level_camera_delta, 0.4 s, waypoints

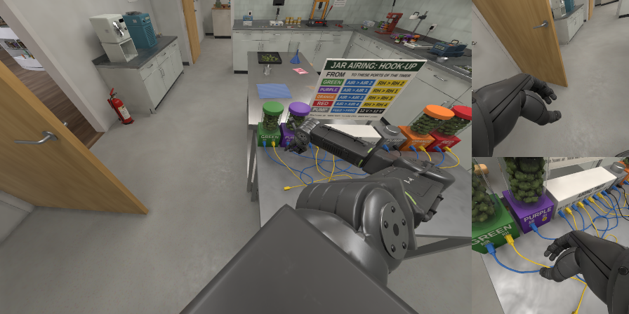R 254 538 535, -47 86 18, 83 36 43, 21, tips 12 23 105, 20 56 106, 6 56 105, -8 34 55, -18 32 49. L -488 520 -136, 25 93 28, 73 0 -68, 21, tips 12 -22 105, 20 -56 106, 5 -56 105, -8 -34 56, -18 -33 50. Base. Head -42 48. Camera 661, 0 74 67, 100 0 0

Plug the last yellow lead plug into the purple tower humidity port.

R513503434515427486501t500500500m500501500r500500500l500500499 L500500500500500500500t500500500i499499500m500500500r500500499l501500499 B500500500
